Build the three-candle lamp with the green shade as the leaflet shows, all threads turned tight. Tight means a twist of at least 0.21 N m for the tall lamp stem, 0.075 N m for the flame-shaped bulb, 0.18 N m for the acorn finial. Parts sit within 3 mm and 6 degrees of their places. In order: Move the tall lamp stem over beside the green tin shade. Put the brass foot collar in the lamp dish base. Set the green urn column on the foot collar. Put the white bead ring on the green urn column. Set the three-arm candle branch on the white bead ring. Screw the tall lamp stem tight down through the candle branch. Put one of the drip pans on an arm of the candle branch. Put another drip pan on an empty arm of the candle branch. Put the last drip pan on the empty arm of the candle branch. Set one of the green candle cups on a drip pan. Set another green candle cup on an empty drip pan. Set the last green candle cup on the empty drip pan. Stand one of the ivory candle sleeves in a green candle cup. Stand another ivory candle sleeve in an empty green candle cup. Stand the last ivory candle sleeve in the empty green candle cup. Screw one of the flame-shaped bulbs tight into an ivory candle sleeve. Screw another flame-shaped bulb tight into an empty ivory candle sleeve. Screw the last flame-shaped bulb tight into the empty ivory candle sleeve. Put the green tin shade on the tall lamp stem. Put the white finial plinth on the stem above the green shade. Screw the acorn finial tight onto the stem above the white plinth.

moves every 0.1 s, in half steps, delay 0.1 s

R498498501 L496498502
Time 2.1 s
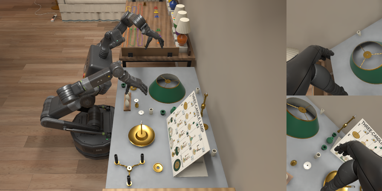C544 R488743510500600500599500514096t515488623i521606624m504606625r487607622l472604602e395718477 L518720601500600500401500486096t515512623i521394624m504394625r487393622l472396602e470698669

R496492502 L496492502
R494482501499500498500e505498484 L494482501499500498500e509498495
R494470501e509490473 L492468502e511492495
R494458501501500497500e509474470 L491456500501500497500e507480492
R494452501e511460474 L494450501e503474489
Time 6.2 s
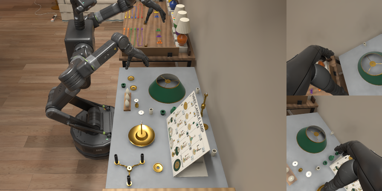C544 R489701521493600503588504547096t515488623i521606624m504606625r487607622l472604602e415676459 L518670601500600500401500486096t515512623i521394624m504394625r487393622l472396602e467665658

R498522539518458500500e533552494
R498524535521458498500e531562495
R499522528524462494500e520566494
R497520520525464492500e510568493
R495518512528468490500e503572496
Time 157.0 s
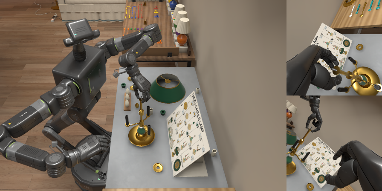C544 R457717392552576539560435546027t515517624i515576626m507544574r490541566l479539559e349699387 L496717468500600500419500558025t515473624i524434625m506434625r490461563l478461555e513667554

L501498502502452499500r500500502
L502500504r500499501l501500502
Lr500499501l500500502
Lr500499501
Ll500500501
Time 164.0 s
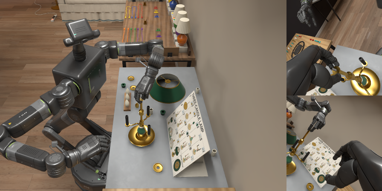C544 R457717392552576539560435546027t515517624i515576626m507544574r490541566l479539559e349698387 L497718468499600500559500581016t515468624i524437625m505438625r490459557l479460552e519694556

L500498504498540501500i499509497
Lt501486496r499499499
Li498507498m500506498
Lt502487496
L499498503500500500500
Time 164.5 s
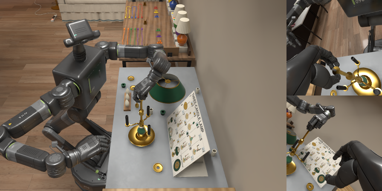C544 R457717392552576539560435546027t515517624i515576626m507544574r490541566l479539559e349699387 L497718468499600500589501546016t514469624i524438625m506437625r490458556l478458551e518696548

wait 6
Lt503487496i499508497m499507497
Lt503488497i499507498
L499498503500498500500t501495499i499503499m500503499
L500498504500496500500t500501500i500499500m501500500
L502498504501488497500i500499500m501498500
L502498504501478497500t500501500i500498500m500498500
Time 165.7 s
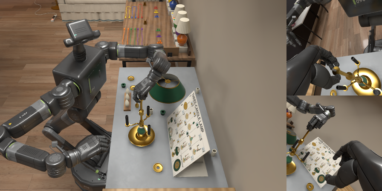C544 R457717392552576539560435546027t515517624i515576626m507544574r490541566l479539559e349699387 L497717468499600500588501547018t513470624i524437625m506437625r489458556l478458551e518696548

L499498503501450497500t500502500i500498500m500498500
L499498503499418498500i500498500m500498500
L499498503499402498500e498468571
L499498503499398498500t501501500i500498500r500502503l500501501
L498498501498400501500i500499500
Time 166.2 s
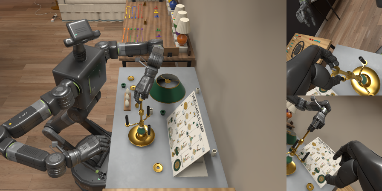C544 R457717392552576539560435546027t515517624i515576626m507544574r490541566l479539559e349699387 L497718468501600501552499586024t513472624i524434626m506433625r489458556l478458551e518692560

L498498501498402501500l500501501
L500498500498402501500t501500500r501501503l501501505
L500498500498400501500r500500506l501501504e487434480
L500500500498398501500r500500505
L500498500500394500500l500500502
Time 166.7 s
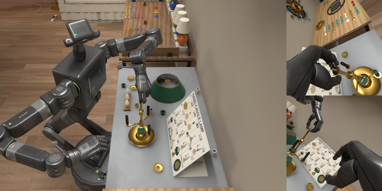C544 R457717392552576539560435546027t515517624i515576626m507544574r490541566l479539559e349699387 L496718468501600501465499594025t514473624i524433626m506433625r490460561l478460555e516677565

L502498499500394500500r500500502
L502498499499392498500r500500502l500500502e473446404
L501500502499408498500
L501498502500448500500l501500502
hold
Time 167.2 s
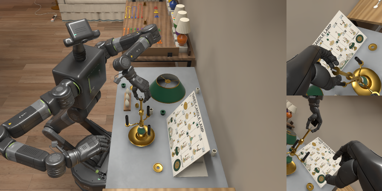C544 R457717391552576539560435546027t515517624i515576626m507544574r490541566l479539559e349699387 L496717467501600500404501529025t515473624i524433626m506433625r490460566l478461558e510664545

hold
hold
L501500502500502500500t500499500i500502500m500501500
L500500500501506502500t500496500i500505500m500505500
L501500502501514502500i500506500
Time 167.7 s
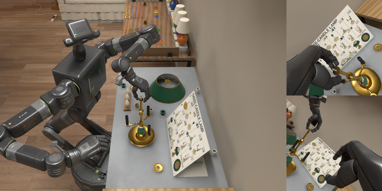C544 R457717392552576539560435546027t515517624i515576626m507544574r490541566l479539559e349699387 L497717468501600500402501522024t515473624i524433626m506433625r490460566l479461559e510663543

L501498502498528501500t500496500m500505500
L502498504498560501500t501495499i499502499m500502499
L502500504500588500500t501485495i499507497m500506497r500500497l500500498e522536577
L502500504500602500500t502479492i498510496m499509495
L502498504500606500500t501482494m499508497r500500497l501500497
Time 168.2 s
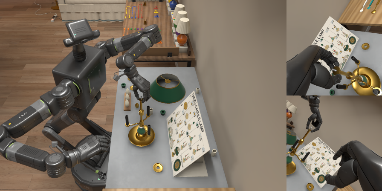C544 R457717392552576539560435546027t515517624i515576626m507544574r490541566l479539559e349699387 L496718468500600501419500559017t516470624i524437625m506437625r490460565l479461559e513668554

L502498504498604501500t500482494m500508497r500500497
L503498501498600501500t499482494i498511497m500509497r500500497l501499498
L503498501498598501500r500500497l500500498
L503498501498596501500e512570489
L503498501501600502500m500508497r500499497l500500498
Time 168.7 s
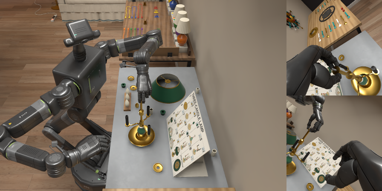C544 R457717392552576539560435546027t515517624i515576626m507544574r490541566l479539559e349699387 L497718468501600500498500600016t516469624i524437625m506438625r490460561l479460555e517684566

L503498501501604502500t498484495i499510497m500507497l500499498
L501498502500608500500r500499497l500499498
L501498502500606500500t498485495i499509497r500499498l500499498
L501498502501582502500t498486495m500506497
L501498502501540502500t498486496r500499499l500499499
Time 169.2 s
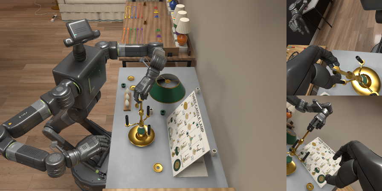C544 R457717392552576539560435546027t515517624i515576626m507544574r490541566l479539559e349699387 L497718468501600500579500561016t516469624i524438626m506438625r490459557l478459552e519696552

Lt498486496i498508498r499499499
Lr499498499
hold
hold
Lt499487496
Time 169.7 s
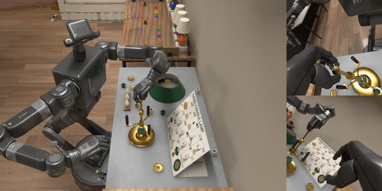C544 R457717392552576539560435546027t515517624i515576626m507544574r490541566l479539559e349699387 L497718468500600500589500547016t515469624i524438626m506437625r490457556l478458551e518697547

L501498502500498500500t499494498i499504499m500503499
L501498502500494500500t500501500i500499500m500499500
L501498502500486500500
L499498503499474498500t500501500i500498500m500498500
L499498503499442498500t500502500i500498500m500498500e503488550
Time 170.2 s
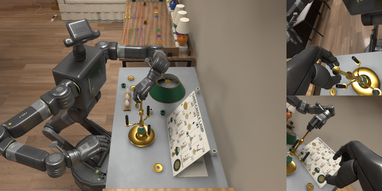C544 R457717392552576539560435546027t515517624i515576626m507544574r490541566l479539559e349699387 L497718468500600500585500553020t515471624i524436626m506436625r490457556l478458551e518697548

L499498503500412500500i500498500m500498500
L498498505500396500500m500499500
L497498504498392501500i500498500r500500503l500501501
L498498501498396501500r500502506l501502505
L498498501498400501500t500501500r501504505l500502504e490440516
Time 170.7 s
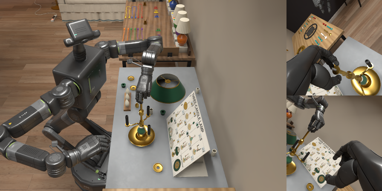C544 R457717392552576539560435546027t515517624i515576626m507544574r490541566l479539559e349699387 L497718468501600500519500598024t515472624i524433626m506434625r490457557l478459551e518691564

L500498500500398500500i500500499r500502505l501501506
L500498500500398500500m500499500r500499503
L500498500498396501500r500499503l501500504
L502498499498394501500r500500502l500500502
L502498499500392500500e477442408
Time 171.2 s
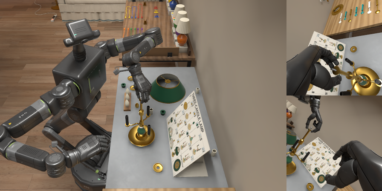C544 R457717392552576539560435546027t515517624i515576626m507544574r490541566l479539559e349699387 L496717468500600500441500580025t515473624i524433625m506433625r490459564l479460558e516676560

L503500501500394500500r500501501e467438405
L501498502500426500500
L501498502502468499500
hold
hold
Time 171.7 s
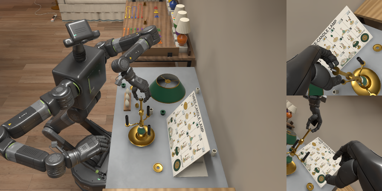C544 R457717392552576539560435546027t515517624i515576626m507544574r490541566l479539559e349699387 L496717467501600500402501522025t515473624i524433625m506433625r490460566l478461559e510665543

hold
L501500502499502503500t500496500i500503500m500504500
L499500503499506503500m500505500
L499500503499514503500t500496500i500504500
L501500502500528500500t500501500i500504500m501500500e506502524
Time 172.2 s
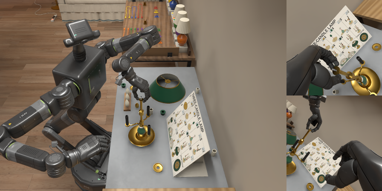C544 R457717392552576539560435546027t515517624i515576626m507544574r490541566l479539559e349699387 L496717468500600500403500525020t515470624i524435625m506436625r490460566l478461559e511665543

L502500504500558500500t500501500i500502500m500501499
L502500504498588501500t501489497i499503499m500506498r500500499l501500499
L500500504498604501500t502480494i498507497m499510496r500500497l501500497
L502498504498606501500t503474491i498511496m500513495e516556575
L501498502498602501500t501477491m500512495r500500497
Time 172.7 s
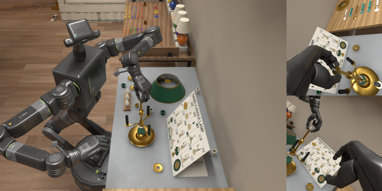C544 R457717392552576539560435546027t515517624i515576626m507544574r490541566l479539559e349699387 L496718468499600500440499580016t516468624i524436625m506437625r490460564l479460558e515673558

L501498502497598499500t500479492r500500497l501500498
L501498502497598499500t500480493l501500498
L501498502500598500500t500483494i498509497m500510496r500500497l500500498e512572485
L501498502500600500500t500482494l500500498
L501498502498604501500t499486496i499507498m500508497r500499497l500500498
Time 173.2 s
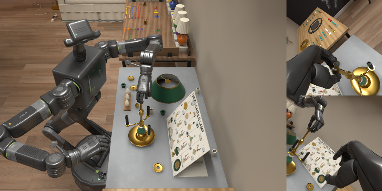C544 R457717392552576539560435546027t515517624i515576626m507544574r490541566l479539559e349699387 L497718468499600501525499597016t516468624i524437625m506437625r490460560l479460554e518688565

L501498502497606499500t499489496i499506498m499507497l500499498
L501498502497608499500t498490497i499505499l500499498
L499498503498580501500m500506498r500499499
L499498503500538500500t499489497l500499499
L499498503499510498500t499486495i499506498m500507497r499499499
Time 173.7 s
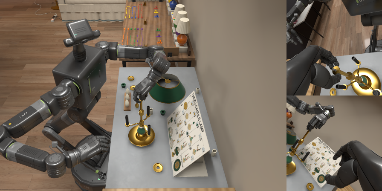C544 R457717391552576539560435546027t515517624i515576626m507544574r490541566l479539559e349699387 L497718468499600500586501550017t516469624i523437625m506437625r490459557l478459552e518698548

Lt499488496i499505498m500507497r499499499l500499499
hold
Lr500498499
Lt499487496
Lt499486496m500508497
L500498504
hold
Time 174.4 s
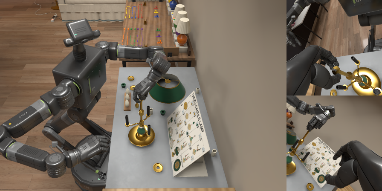C544 R457717392552576539560435546027t515517624i515576626m507544574r490541566l479539559e349699387 L497718468499600500589501546017t515469624i523437625m506437625r490457556l478458551e518698547

hold
L500498504500498500500t500491497i500504499m500506498
L499498503500494500500t500497500i500501500m500502500
L499496503500486500500t500501500i500499500m500499500
L499496503500474500500t500501500i500498500m500499500
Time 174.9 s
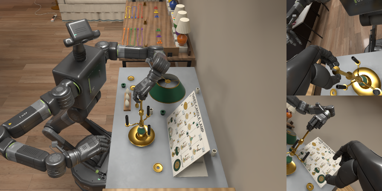C544 R457717392552576539560435546027t515517624i515576626m507544574r490541566l479539559e349699387 L497718468499600500587501549018t515470624i524437625m506437626r490457556l478458551e518698548

L499498503502442499500t500501500i500498500m500498500e503484546
L499498503502412499500
L497496504499398498500i499500500
L499496503499394498500i500501500
L498498501498396501500i500501500
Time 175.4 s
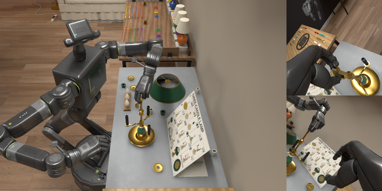C544 R457717392552576539560435546027t515517624i515576626m507544574r490541566l479539559e349699387 L497718468501600501538499593022t514471624i523435625m507434626r490457556l478458551e519694561

L500498500498396501500m500501499
L500498500498398501500
L500498500500398500500
L501500502500396500500e487434444
L501498502500392500500
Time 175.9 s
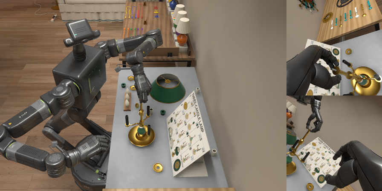C544 R457717392552576539560435546027t515517624i515576626m507544574r490541566l479539559e349699387 L496718468500600501448499586021t514471624i524435625m507434625r490457556l478458551e517680563

L501498502500392500500
L502498499500396500500e470444407
L503498501500428500500
L501498502500468500500e484476470
hold
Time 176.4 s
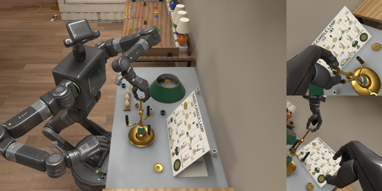C544 R457717391552576540560435546027t515517624i515576626m507544574r490541566l479539559e349699387 L496717467500600500403500522021t514471624i524435625m507435625r490457556l478458551e511666543

hold
hold
L500500500500500500500
Lt501498500m500501500r500503507l501502506
L501500502500502500500t501496500i500504500m500504500r500503511l501503509
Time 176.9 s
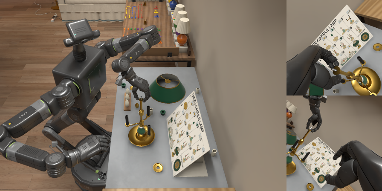C544 R457717392552576539560435546027t515517624i515576626m507544574r490541566l479539559e349699387 L496717468500600500402500522021t514471624i524435625m506435625r490457556l478458551e510665543

L501500502498504501500r500502509
L501500502498512501500i500499500m500501500
L501502502500524500500t501487496i499504499m499505498r500500499l500500499
L501502502500556500500t502478492i498509497m499509496r500500497l501500497
L501500502498590501500t502481493i499509497m500508496
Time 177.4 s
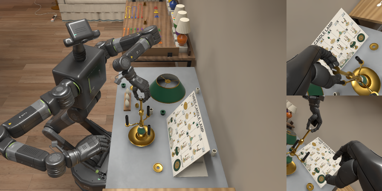C544 R457717392552576539560435546027t515517624i515576626m507544574r490541566l479539559e349699387 L496718468500600500406500535017t515469624i524436625m506437625r490460565l479461559e511666545

L503500501498608501500t501481493i499510497m500510496r500500497l501499497e523554587
L503500501500608500500t501482494m500509497r500500497
L503498501500604500500t500481494l500500498
L500498500498600501500t499481494r500500497l500500498
L500500500497592499500
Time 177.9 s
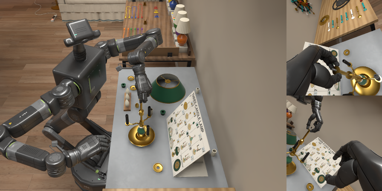C544 R457717392552576539560435546027t515517624i515576626m507544574r490541566l479539559e349699387 L497718468500600501472499596016t517468624i524437625m505438625r490460561l479461555e516679564

L501498502497568499500t497483494i499507497m501506497r500499497l500499498
L501498502497546499500t495484495i499506498m501505498l500499498
L500500500500536500500t494485495m501504498r500499498
L500498500500534500500t493485495l500499499e505536479
L501498502500490500500r500499499e499494503
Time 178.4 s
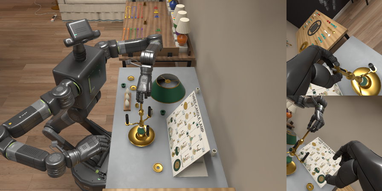C544 R457717392552576539560435546027t515517624i515576626m507544574r490541566l479539559e349699387 L497718468500600500519501598015t519468624i524437625m506438625r490459557l479460552e518689565

Lt492485495l500499499
hold
Lm500506498r499499499
hold
Lt496491497i499503499m500504499
Lt499498500i500501500m500501500r501500500
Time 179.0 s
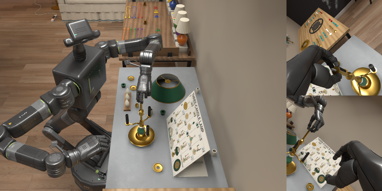C544 R457717392552576539560435546027t515517624i515576626m507544574r490541566l479539559e349699387 L496718468499600499515501599016t517469624i524438625m506437625r490457556l478458551e518688566

Lt500501500i500499500m500499500
Lt500501500i500498500m500498500
Lt499501500i500498500m500497500
Lt499502500i500497500m500497500
Lt498508499i500493500m500493500r499501502l500501502
Lt497511499i500491500m500492500r499501504l501502505
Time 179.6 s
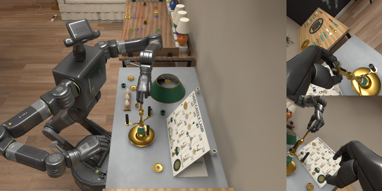C544 R457717392552576539560435546027t515517624i515576626m507544574r490541566l479539559e349699387 L497718468500600499515501599023t518472625i524434625m506433625r491458556l478458551e518688566

Lt498508500l500501504
Lt499503500r500501506l501502503
Ll500501504
Lr500501505l501501504
Lr500500502
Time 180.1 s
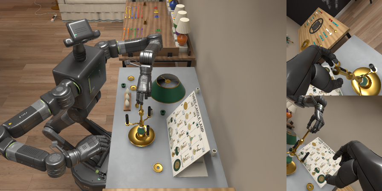C544 R457717392552576539560435546027t515517624i515576626m507544574r490541566l479539559e349699387 L497718468500600500515500599040t516481624i524426625m506426625r490459563l478461557e518688566

L501500502499500503500r500500502
L501500502500498509500l500500501
L505498502503494519500
L508500503503492528500
L508504503505490536500
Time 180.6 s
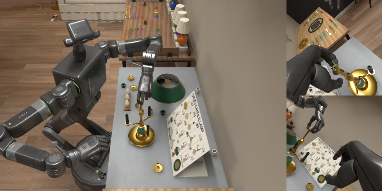C544 R457717392552576539560435546027t515517624i515576626m507544574r490541566l479539559e349699387 L497718468493600500513501599039t516481624i524426625m506426625r490460566l479461559e518689566

L510514502504488543500
L510528502503488546500
L510546502502488544500
L508560503501488542500
L508566503500488536500e494558514
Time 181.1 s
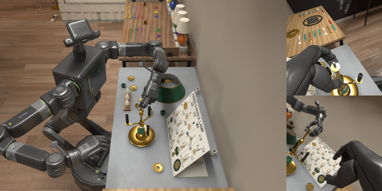C544 R457717392552576539560435546027t515517624i515576626m507544574r490541566l479539559e349699387 L498725468454589500501500600039t516481624i524426625m506426625r490460566l479461560e518701567

L506568504500492527500e493550513
L504564503499494516500e492544506
L501556502499498507500e493534504
L501542502
L501526502500500500500
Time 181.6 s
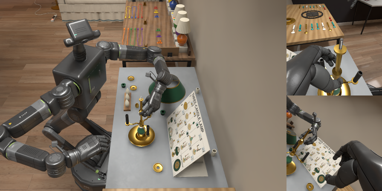C544 R457717392552576539560435546027t515517624i515576626m507544574r490541566l479539559e349699387 L498740468439579497496500600039t516481624i524426625m506426625r490460566l479461560e516714569

L501510502
hold
hold
L497498504t499499500i500501500m500501500
Lt499493500i500506500m500507500
L497498504t500488500i500511500m500512500
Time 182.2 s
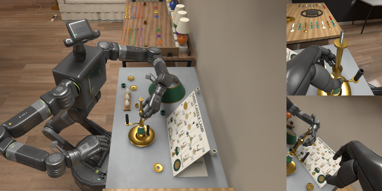C544 R457717392552576539560435546027t515517624i515576626m507544574r490541566l479539559e349699387 L498743468439579497496500600039t515481624i524426625m506426625r490460566l479461560e516716570

L499500503500502500500t500489500i500511500m500512500
Lt500491500i500504500m500502500
Lt500496499i499502499m500503498
Lt501484495i498507498m500508496r500500498l500499498
L499500503500504500500t503474490i498513496m499514494r500500497l501500497
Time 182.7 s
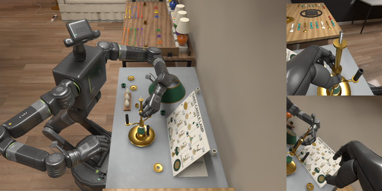C544 R457717392552576539560435546027t515517624i515576626m507544574r490541566l479539559e349699387 L498743468439579498497500600023t515472625i524434625m506434626r490460566l479461560e516716570

L501498502500512500500t503472488i498515495m499516493l501499497
L500498500500520500500t503472488i498517494m499517493r500500497l501499497
L499498498500524500500r500500497
L500498500500528500500t502472489i497516495l500500498
L500498500500530500500m500515494r500500497l500500498
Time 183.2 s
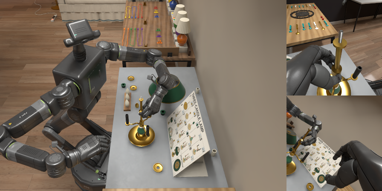C544 R457717392552576539560435546027t515517624i515576626m507544574r490541566l479539559e349699387 L498744468439579507511500599020t516471624i525435625m505436625r490459561l479460555e516716565

L498498501500528500500
L499498503500522500500t500470488r500499497l500499498
L499498503501516502500
L499498503502512499500
L499498503502510499500t499470488m501514495r499499498l500499499
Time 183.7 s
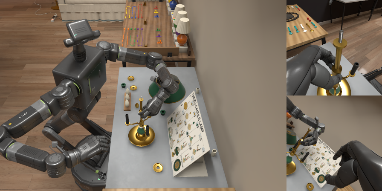C544 R457717392552576539560435546027t515517624i515576626m507544574r490541566l479539559e349699387 L498744467441579517529501596020t517471624i523435625m505436624r490459558l479459552e517717556

L499498503500510500500
L499498503500496500500
hold
L500498504500498500500
hold
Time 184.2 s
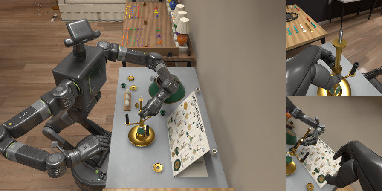C544 R457717392552576539560435546027t515517624i515576626m507544574r490541566l479539559e349699387 L498744467442579518530501595020t516471624i523435625m506436625r490458556l478458551e517717556

Lt498470488r500499499
Lt499484495i499508498m500507498r500499500
Lt500499500i500500501m500500501r500501500
Lt500501500i500499500m500499500r500501500
Lt500501500i500499500m500498500
Lt500502499i500498499m500498499
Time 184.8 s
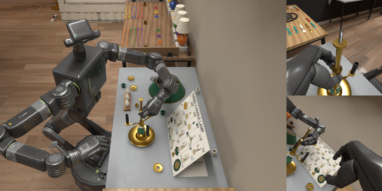C544 R457717392552576539560435546027t515517624i515576626m507544574r490541566l479539559e349699387 L498743467442579518531501595023t517473625i524434626m505435626r490458556l478458551e517717555

Lt500502500m500497500
Lt499508500i500491500m500491500r500500503l501502502
Li500492500m501491500r500501503l500501503
Lt499505500i500496500m501495500r500501507l500502506
hold
